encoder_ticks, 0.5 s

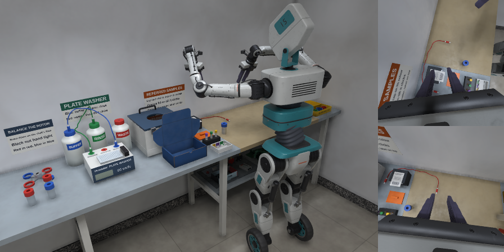R joints 115 9 -89 93 -92 85 75, 493 53 347, 47 10 -88, 20 -98 0, 40. L joints 83 53 -39 74 87 -115 141, 525 373 361, 19 -32 -93, -87 -50 0, 40. Torso joints 395. Base. Camera -1161 1104 857, 85 -32 -41, -37 -93 -4
3359,2149,1030,3111,997,3011,2898,40,2987,2651,1606,2888,3039,737,3651,40,395,0,0,2048

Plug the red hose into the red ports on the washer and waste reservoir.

3213,2044,934,2918,903,2902,2848,40,2987,2651,1606,2888,3039,737,3651,40,395,0,0,2048
